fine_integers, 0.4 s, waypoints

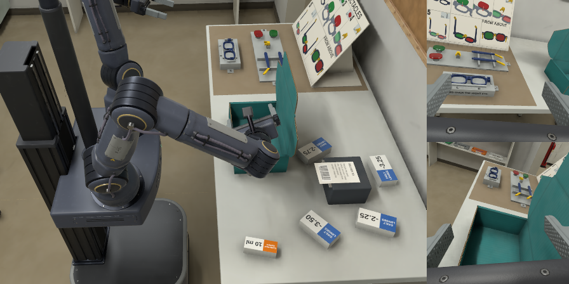R 456 -88 213, 1 96 -29, 93 10 35, 110. L 208 472 228, 95 -20 -24, -17 -97 14, 110. Base. Camera 324 -942 1025, 2 68 -73, 100 -4 -1
45632,-8771,21278,-11893,-17307,-12857,11000,20773,47240,22768,23145,-705,17802,11000,0,0,0

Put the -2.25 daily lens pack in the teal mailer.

50145,-17168,19534,-16652,-14839,-14448,8200,20771,47225,22775,23141,-710,17815,11000,9,11,3
